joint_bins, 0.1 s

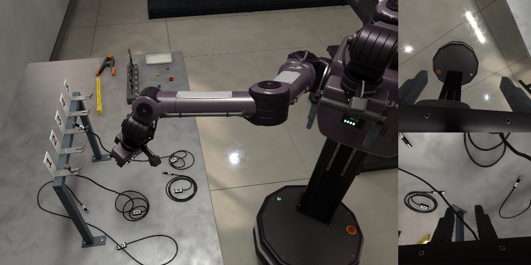R joints 106 -2 101 72 59 27 104, 510 -608 154, -4 -43 -90, 100 -8 0, 30. L joints 170 -6 -124 84 -48 83 -171, 369 -73 411, 0 0 -100, 0 -100 0, 110. Torso joints 663. Camera 940 -99 909, -61 -35 -72, -49 87 -1

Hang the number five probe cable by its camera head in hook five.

119 124 127 133 121 113 116 70 128 128 128 128 128 128 128 255 128
